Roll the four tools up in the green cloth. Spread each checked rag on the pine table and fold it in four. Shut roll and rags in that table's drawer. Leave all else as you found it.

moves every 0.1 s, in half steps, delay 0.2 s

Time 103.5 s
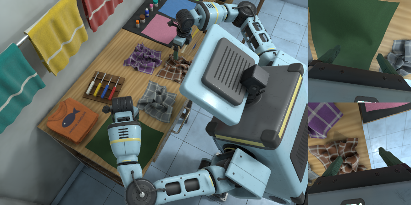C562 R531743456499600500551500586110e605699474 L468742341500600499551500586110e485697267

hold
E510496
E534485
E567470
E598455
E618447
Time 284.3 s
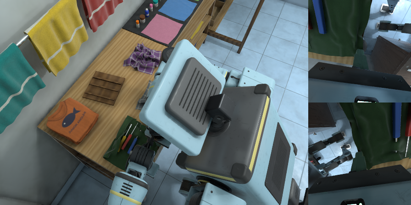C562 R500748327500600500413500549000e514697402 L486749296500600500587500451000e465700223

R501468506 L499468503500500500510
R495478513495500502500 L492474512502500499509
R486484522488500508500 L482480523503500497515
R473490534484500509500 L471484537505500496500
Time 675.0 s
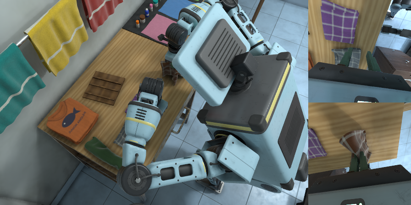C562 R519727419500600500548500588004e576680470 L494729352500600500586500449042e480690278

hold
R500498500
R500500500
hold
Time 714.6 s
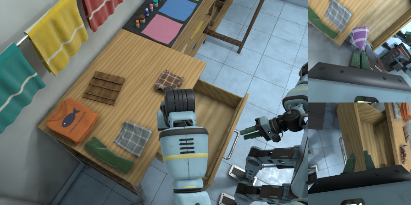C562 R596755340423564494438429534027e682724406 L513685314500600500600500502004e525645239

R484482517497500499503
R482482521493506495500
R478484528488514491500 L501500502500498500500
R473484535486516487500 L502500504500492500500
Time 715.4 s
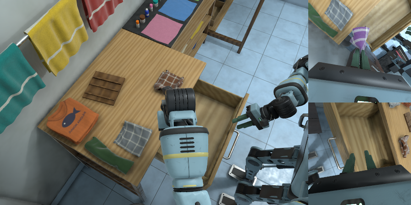C562 R585747354431572495438443554030e675721412 L514686315500600500599500514004e525645240

R464478556486516487503e470478532 L516508521500480500500
R465478557486516487500e470476532 L518508524500482500500
R468476558486516487503e474478528 L520508528502482499500
R471472559486522487500e473482521 L522510532502480499500
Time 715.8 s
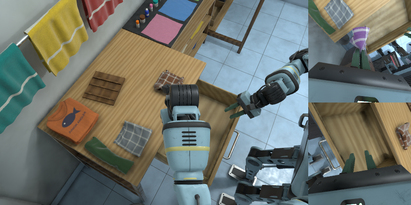C562 R578742366438578495440456567034e669717418 L517688320500600500596500529004e525646244

R473468560487528484500 L523510533500480500500
R476464565486532483500 L523512535500480500500
R476460570486532483503 L524512537500480500500
R477456571485530481500 L525512539500480500500
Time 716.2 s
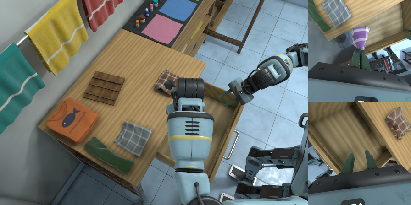C562 R573736378445584498450469581034e663713422 L522690327500600500591500541004e524647251

R479456570485530481500 L525512539500480500500
R482456571486532483500 L527512538502480499500
R482456571486530483504 L527512538502482499500e503498535
R482458567486530483500 L525512539500482500500
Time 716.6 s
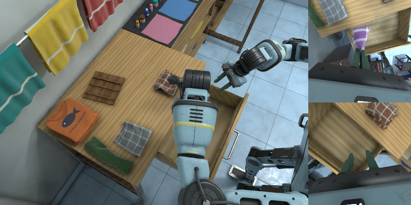C562 R568725396459591500470487595041e655708426 L528693336500600500583500556004e524648259

R482460564488532482500e461462521 L524510537500480500500
R482464564490532482500e465446532 L523512535500480500500
R482464567495532482500e469434535 L523512533502480499500
R482464569496534484500e470432532 L522510532502480499500
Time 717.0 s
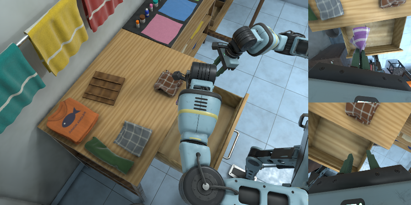C562 R564718408470595499490498599041e647699431 L533695343500600500575500566004e525648267

R480464568496534484503e470432528 L521508530500480500500
R482468567495534482500e469432523 L519508526500482500500
R483466566496534484504e471432518 L515506524500482500500
R486472558496532484500e472438511 L512508518500480500500
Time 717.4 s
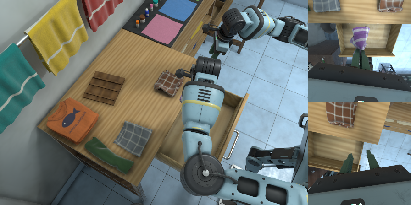C562 R560710423483598502516501599041e640684437 L537697350500600500564500577004e526648274

R488476545496532484505e472442506 L510504515500480500500
R492482532496534484500e472446504 L508502511500480500500
R495488521496532484500e478456501 L506502506500482500500
R499494512497518490500e487474500 L501500502502490499500
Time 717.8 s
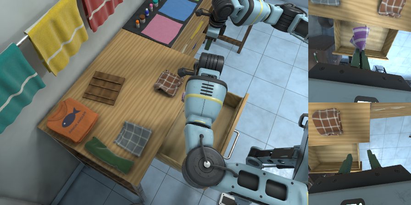C562 R558704434497600500543501590046e634671439 L540699354500600500550500586004e527649278

R502498504501506497500 L500500500
L500500500500498500500
hold
L500500500
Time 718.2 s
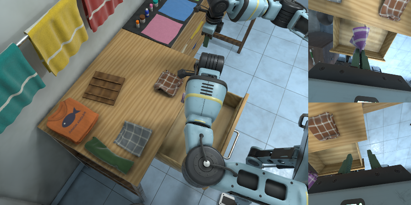C562 R558704435500600500548500588046e632668439 L540699354500600500547500588004e527649278

hold
hold
hold
R500506500 L500504500
